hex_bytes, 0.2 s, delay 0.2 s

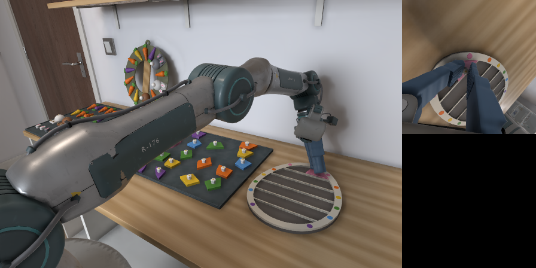R 316 461 676, 13 90 -42, -9 -41 -91, 11. Base. Camera 496, -3 43 90, 100 7 0

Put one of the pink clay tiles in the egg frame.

7F581D7F6800800800B5F800800800
